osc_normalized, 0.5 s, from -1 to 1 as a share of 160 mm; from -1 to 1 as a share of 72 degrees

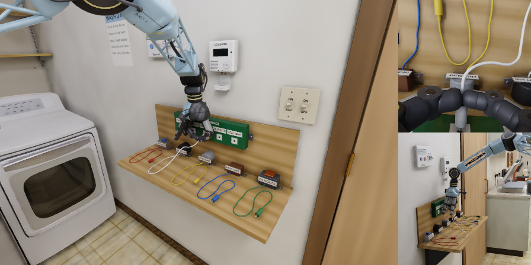R 744 428 142, 5 5 -100, -70 71 0, 0, tips 0 -14 158, 30 105 172, 0 7 161, -30 101 174. Camera 642 -366 504, 12 92 -38, 99 -15 -4

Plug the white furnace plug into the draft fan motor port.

[0.016, 0.015, 0.034, 0.000, 0.000, 0.000, 1.00, 0.000, 0.000, 0.000, 0.000, 0.000, 0.000, 0.000, 0.000, 0.000, 0.000, 0.000, 0.000]
